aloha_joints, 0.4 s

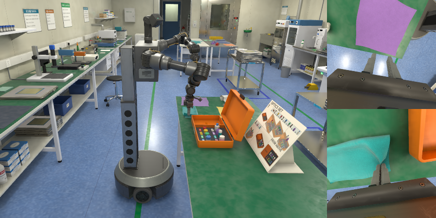R joints 84 24 -122 120 -58 -21 1, 378 -169 27, 0 7 -100, -1 -100 -7, 2. L joints 108 40 -117 119 -70 5 -103, 459 279 192, 0 0 -100, -100 1 0, 32. Torso joints 787. Base. Camera 158 -2020 784, 1 93 -36, 100 0 1
[1.888, 0.694, -2.049, 2.084, -1.218, 0.081, -1.806, 0.29, 1.474, 0.424, -2.130, 2.093, -1.004, -0.362, 0.013, 0.02, 0.787, 0.000, 0.000, 0.000]

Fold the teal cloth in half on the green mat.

[1.888, 0.694, -2.049, 2.083, -1.218, 0.081, -1.806, 0.29, 1.464, 0.440, -2.135, 2.087, -0.996, -0.370, -0.010, 0.04, 0.787, 0.000, 0.000, 0.000]
